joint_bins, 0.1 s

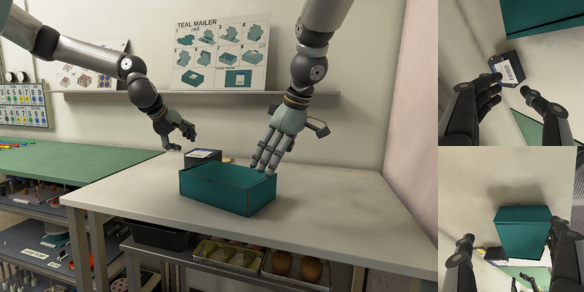R joints 98 43 -126 88 -38 12 -38, 619 -223 146, 18 34 -93, -98 8 -16, 126, tips 0 -75 145, 23 74 147, 0 74 147, -23 74 147. L joints 71 33 -97 102 -48 -61 122, 637 123 144, 72 6 -69, -68 29 -68, 32, tips 0 25 145, 23 -23 146, 0 -24 146, -23 -24 146. Torso joints 897. Base. Camera 0 -472 315, 80 56 -21, 57 -82 0

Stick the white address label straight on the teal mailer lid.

128 128 128 128 128 128 128 255 128 128 128 128 128 128 128 128 128 128 128 128 123 122 129 122 133 113 134 64 128 128 128 128 128 128 128 128 128 128 128 128 128 128 128 128
